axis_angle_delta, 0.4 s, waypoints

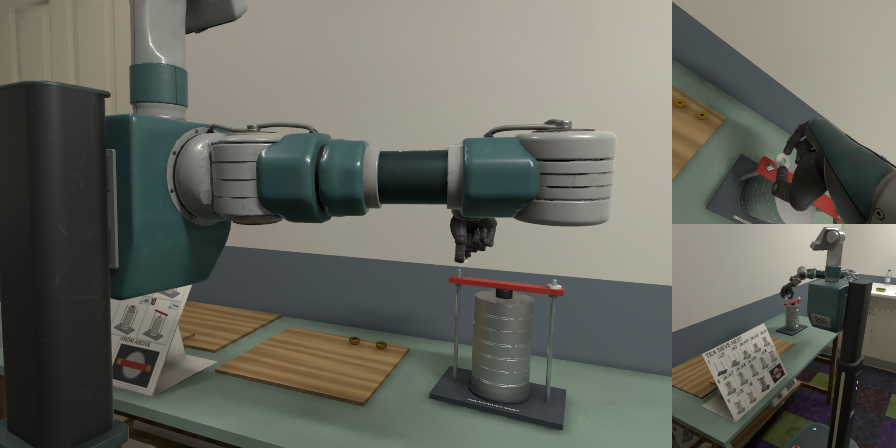R 534 -285 255, 1 1 -100, 100 7 1, 9, tips 16 30 106, 18 63 108, 6 45 63, -10 43 56, -22 42 51. Base. Camera -368 -553 416, 84 53 -10, 53 -85 2

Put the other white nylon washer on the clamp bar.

position: -0.4 0.2 -1.1; rotation: 0.95 0.31 0.01 2.3; gripper: 0.0; thumb: -0.1 0.2 -0.2; index: 0.1 -0.5 -0.2; middle: 0.0 0.0 0.0; ring: 0.0 0.0 0.0; little: 0.1 -0.1 0.0
base: 0.0 0.0 0.0
